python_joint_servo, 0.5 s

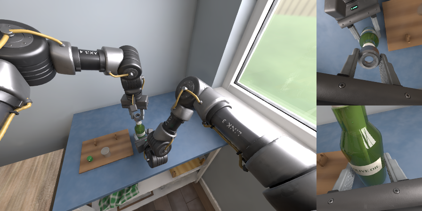R joints 92 -11 -144 106 -24 -81 -14, 545 41 40, 87 36 -34, 38 -92 0, 55. L joints 113 2 -113 85 -70 24 161, 544 41 182, 0 0 -100, 22 98 0, 39. Torso joints 703. Camera 133 -11 607, 75 -9 -66, -12 -99 0
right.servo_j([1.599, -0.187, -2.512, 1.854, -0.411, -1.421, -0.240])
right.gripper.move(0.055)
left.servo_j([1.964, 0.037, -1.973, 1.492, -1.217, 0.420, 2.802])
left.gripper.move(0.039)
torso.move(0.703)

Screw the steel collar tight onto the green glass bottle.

right.gripper.move(0.045)
left.servo_j([1.911, 0.036, -1.983, 1.493, -1.197, 0.366, 2.807])
left.gripper.move(0.029)
